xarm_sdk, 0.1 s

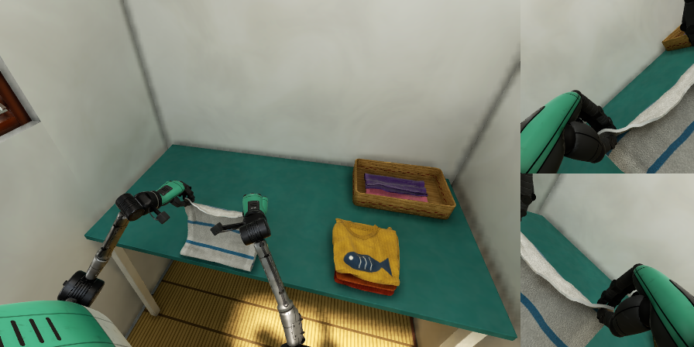R 701 -111 1003, 43 16 -89, 83 32 46, 0, tips 15 39 124, 22 54 126, 4 54 125, -13 48 122, -28 51 109. L 690 116 1006, 45 -12 -89, -86 23 -46, 0, tips 15 -40 123, 21 -54 125, 4 -53 125, -12 -48 122, -28 -50 110. Base. Camera 146 -350 1651, 74 26 -62, 31 -95 -4
right.set_servo_cartesian([701.2, -111.0, 1003.1, 152.6, 0.3, 110.9])
right.set_gripper_position(0)
right.move_thumb(15.4, 39.1, 123.5)
right.move_index(21.8, 53.6, 125.7)
right.move_middle(4.5, 54.3, 124.7)
right.move_ring(-12.8, 48.4, 121.9)
right.move_little(-28.0, 50.9, 109.4)
left.set_servo_cartesian([690.2, 116.4, 1005.6, -152.3, -0.2, -105.0])
left.set_gripper_position(0)
left.move_thumb(15.0, -40.1, 123.4)
left.move_index(20.5, -54.2, 125.4)
left.move_middle(3.5, -52.7, 124.6)
left.move_ring(-12.5, -48.2, 121.9)
left.move_little(-28.0, -50.0, 109.5)
base.move(0.0, 0.0, 0.0)

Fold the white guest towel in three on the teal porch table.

right.set_servo_cartesian([713.5, -111.4, 990.7, 153.7, 0.4, 110.9])
right.move_thumb(17.3, 54.1, 117.6)
right.move_index(20.6, 44.3, 122.2)
right.move_middle(4.7, 49.7, 122.6)
right.move_little(-27.9, 50.9, 109.4)
left.set_servo_cartesian([702.2, 117.1, 993.5, -153.4, 0.0, -105.0])
left.move_thumb(16.5, -53.9, 118.3)
left.move_index(20.7, -44.6, 122.3)
left.move_middle(3.9, -49.4, 123.2)
left.move_ring(-12.5, -48.9, 121.9)
left.move_little(-27.8, -50.9, 109.5)
